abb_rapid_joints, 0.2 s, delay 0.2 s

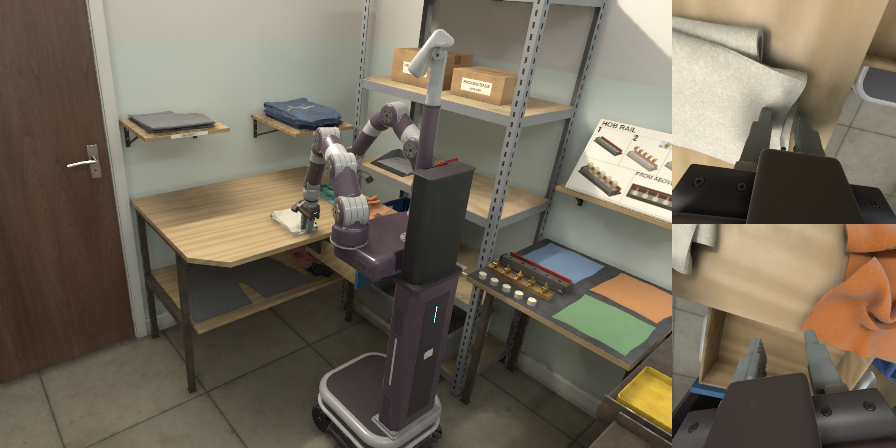R joints -6 24 16 105 -2 30 -22, 457 -148 917, 8 0 -100, 49 -87 5, 44. L joints -19 43 16 93 -7 19 -65, 489 53 817, 14 0 -99, -99 1 -14, 28. Torso joints 675. Base. Camera -1019 1169 1744, 69 -58 -43, -62 -78 6
T_ROB_R: MoveAbsJ [-6.4,24.4,15.6,104.9,-1.6,30.2,-22.0], vmax, fine, tool0;
T_ROB_R: g_MoveTo 43.7;
T_ROB_L: MoveAbsJ [-18.8,43.5,16.0,93.4,-7.5,19.5,-64.9], vmax, fine, tool0;
T_ROB_L: g_MoveTo 27.6;
Set_torso [675.0];
Set_base [0.0,0.0,0.0];

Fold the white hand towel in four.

T_ROB_R: MoveAbsJ [-6.4,24.6,15.6,104.7,-1.6,30.4,-22.0], vmax, fine, tool0;
T_ROB_L: MoveAbsJ [-18.5,44.7,15.5,92.0,-6.2,21.0,-66.5], vmax, fine, tool0;
T_ROB_L: g_MoveTo 14.3;
